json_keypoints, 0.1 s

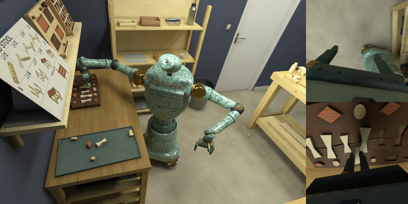R 167 -699 953, 0 2 -100, -76 -65 -1, 16. L 348 383 701, 0 0 -100, 0 -100 0, 110. Base. Camera 1269 128 1869, -75 -15 -64, -26 96 8
{"right": {"points": [166.9, -700.9, 1073.1, 180.4, -687.3, 953.3, 153.2, -710.5, 952.9]}, "left": {"points": [347.8, 382.5, 821.2, 347.8, 317.5, 701.2, 347.6, 447.5, 701.2]}, "base": [0.0, 0.0, 0.000]}

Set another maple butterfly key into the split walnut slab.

{"right": {"points": [136.2, -738.9, 1072.0, 143.2, -731.4, 952.0, 128.0, -744.4, 952.0]}, "left": {"points": [347.9, 382.8, 821.1, 347.9, 317.8, 701.1, 347.7, 447.8, 701.1]}, "base": [-0.1, 0.0, 0.000]}
